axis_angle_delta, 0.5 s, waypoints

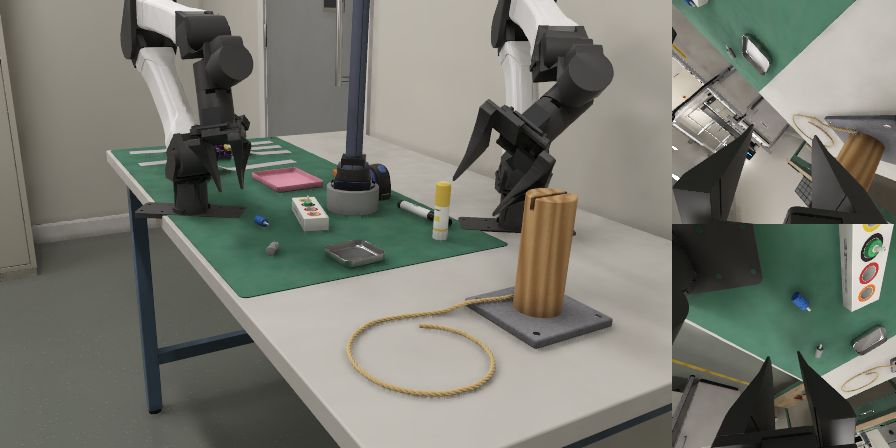R 159 -196 83, 32 17 -93, -11 98 14, 34. L 279 201 121, 43 -69 -58, 48 72 -50, 75. Camera 1181 83 372, -94 -9 -32, -10 99 2

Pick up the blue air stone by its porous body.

right position: -3.4 1.7 -1.7; rotation: -0.49 -0.13 0.86 32.4
left rotation: 0.00 0.08 1.00 0.1
